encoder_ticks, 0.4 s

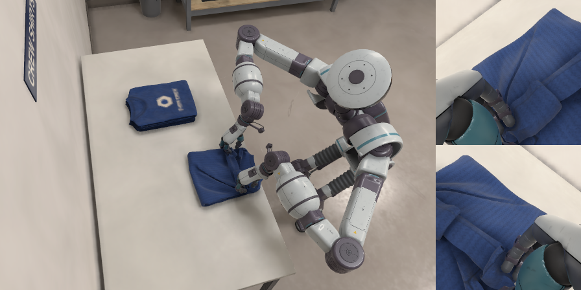R joints 133 53 -100 133 -118 76 -102, 607 -115 49, -14 -1 -99, 98 11 -14, 21, tips 21 38 153, 30 81 154, 6 78 155. L joints 115 52 -81 134 57 -88 77, 603 109 48, -13 0 -99, -99 6 13, 25, tips 21 -36 153, 30 -83 154, 6 -80 154. Torso joints 291. Base. Camera 1047 805 1509, -21 -54 -82, -96 28 6
3563,2650,907,3558,709,2914,893,21,21,38,153,30,81,154,6,78,155,3362,2639,1127,3571,2699,1045,2928,25,21,-36,153,30,-83,154,6,-80,154,291,0,0,2048

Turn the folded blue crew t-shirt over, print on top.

3594,2647,911,3550,760,2921,878,31,21,33,153,30,85,155,6,83,155,3396,2636,1133,3560,2757,1036,2919,35,21,-32,153,30,-88,154,6,-85,154,289,0,0,2048
